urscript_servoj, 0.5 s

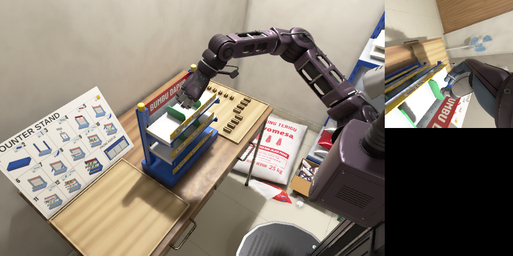R joints 118 25 -99 83 117 -57 -52, 556 18 341, 49 -6 -87, -12 98 -13, 14, tips 13 26 105, 17 53 105, 4 53 105, -10 53 102, -23 55 92. Torso joints 574. Base. Camera 216 550 873, 36 -60 -72, -85 -52 0
servoj([2.0564, 0.4386, -1.7342, 1.4532, 2.0338, -0.9913, -0.9000])
rq_move(209)
set_thumb([0.013, 0.026, 0.105])
set_index([0.017, 0.053, 0.105])
set_middle([0.004, 0.053, 0.105])
set_ring([-0.010, 0.053, 0.102])
set_little([-0.023, 0.055, 0.092])
set_torso([0.574])
set_base([0.000, 0.000, 0.0000])

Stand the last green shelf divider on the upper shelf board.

servoj([2.2085, 0.5726, -1.7262, 1.7636, 2.0389, -0.9944, -0.6912])
set_thumb([0.013, 0.025, 0.105])
set_ring([-0.010, 0.052, 0.102])
